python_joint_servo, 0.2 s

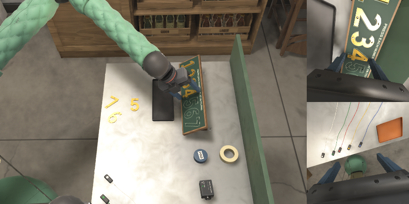R joints 108 51 -84 117 -71 102 -111, 635 -199 179, 0 0 -100, 0 -100 0, 110. L joints 119 54 -120 102 76 -59 148, 894 368 60, 57 5 -82, 82 8 57, 72. Torso joints 455. Camera 852 -358 1071, -7 55 -83, 100 8 -3
right.servo_j([1.887, 0.891, -1.462, 2.049, -1.232, 1.787, -1.936])
right.gripper.move(0.110)
left.servo_j([2.084, 0.951, -2.100, 1.787, 1.319, -1.029, 2.584])
left.gripper.move(0.072)
torso.move(0.455)

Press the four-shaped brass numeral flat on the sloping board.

right.servo_j([1.886, 0.892, -1.462, 2.050, -1.232, 1.786, -1.936])
left.servo_j([2.099, 0.951, -2.108, 1.790, 1.328, -1.031, 2.584])
